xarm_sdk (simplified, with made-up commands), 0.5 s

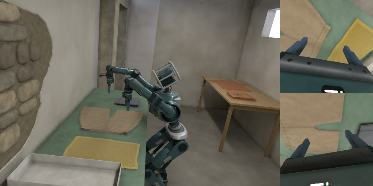R 530 -240 251, 0 0 -100, 0 -100 0, 110. L 390 149 247, 0 0 -100, 0 100 0, 110. Base. Camera 592 1659 866, -18 -93 -31, -98 16 10
right.set_servo_cartesian([529.6, -239.8, 250.8, 179.9, 0.1, 0.0])
right.set_gripper_position(850)
left.set_servo_cartesian([390.4, 149.5, 246.7, -179.9, -0.1, -179.9])
left.set_gripper_position(850)
base.move(0.0, 0.0, 0.0)

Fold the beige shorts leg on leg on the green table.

right.set_servo_cartesian([528.6, -240.7, 251.2, 180.0, 0.0, 0.0])
left.set_servo_cartesian([389.3, 148.6, 247.4, -180.0, 0.1, -179.9])
base.move(6.3, 3.7, 0.1)
